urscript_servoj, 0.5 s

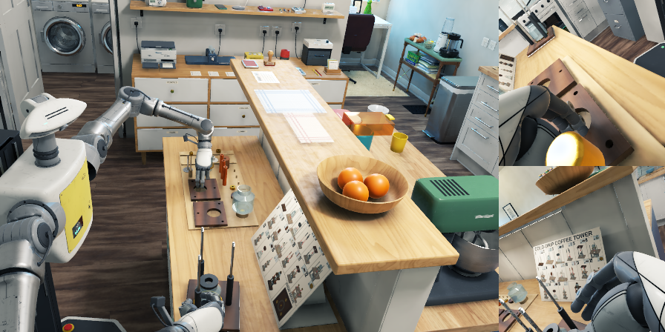R joints 20 69 3 88 -52 77 -169, 524 -359 1091, -29 82 -50, 94 33 0, 19, tips 16 33 134, 25 69 135, 6 68 135, -11 69 131. L joints 15 95 -30 92 134 -71 -92, 435 570 824, 0 -1 -100, -11 99 -1, 49, tips 13 -17 134, 25 -82 136, 7 -82 135, -11 -43 71. Torso joints 641. Base. Camera 591 -1080 1888, 3 86 -50, 100 1 8
servoj([0.3513, 1.2064, 0.0476, 1.5325, -0.9148, 1.3515, -2.9541]) # right
rq_move(208) # right
set_thumb([0.016, 0.033, 0.134]) # right
set_index([0.025, 0.069, 0.135]) # right
set_middle([0.006, 0.068, 0.135]) # right
set_ring([-0.011, 0.069, 0.131]) # right
servoj([0.2553, 1.6595, -0.5267, 1.6097, 2.3419, -1.2384, -1.6081]) # left
rq_move(134) # left
set_thumb([0.013, -0.017, 0.134]) # left
set_index([0.025, -0.082, 0.136]) # left
set_middle([0.007, -0.082, 0.135]) # left
set_ring([-0.011, -0.043, 0.071]) # left
set_torso([0.641])
set_base([0.000, 0.000, 0.0000])

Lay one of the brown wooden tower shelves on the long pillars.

servoj([0.3503, 1.2063, 0.0488, 1.5324, -0.9143, 1.3518, -2.9549]) # right
set_index([0.025, 0.068, 0.136]) # right
servoj([0.2594, 1.6735, -0.5185, 1.6179, 2.3498, -1.2510, -1.6039]) # left
rq_move(183) # left
set_thumb([0.015, -0.047, 0.127]) # left
set_index([0.024, -0.067, 0.133]) # left
set_middle([0.007, -0.068, 0.131]) # left
set_ring([-0.011, -0.043, 0.068]) # left
set_base([0.000, 0.000, 0.0002])
